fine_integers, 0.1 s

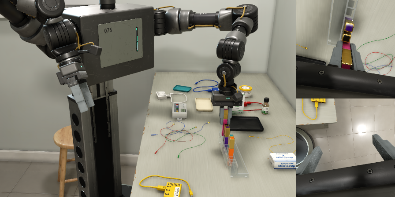R 419 -348 1122, 43 6 -90, 73 -62 30, 110. L 497 217 905, 3 -2 -100, -68 -73 0, 15. Camera 1172 -783 1500, -69 61 -39, 67 75 -1
41861,-34777,112222,26289,13034,6391,11000,49688,21677,90534,29100,-11508,546,1538

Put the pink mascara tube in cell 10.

41877,-34778,112212,26297,13015,6388,11000,48720,19915,91920,29098,-11529,494,36
